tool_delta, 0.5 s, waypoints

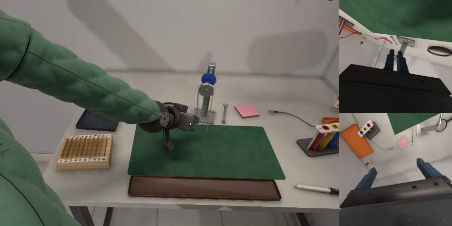R 405 139 724, 0 100 0, -98 0 17, 110. L 97 504 582, 62 53 57, -75 20 63, 10. Camera 599, 2 63 77, 100 -3 0

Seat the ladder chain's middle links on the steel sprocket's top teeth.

R500501500500500500500 L500500501498500503524
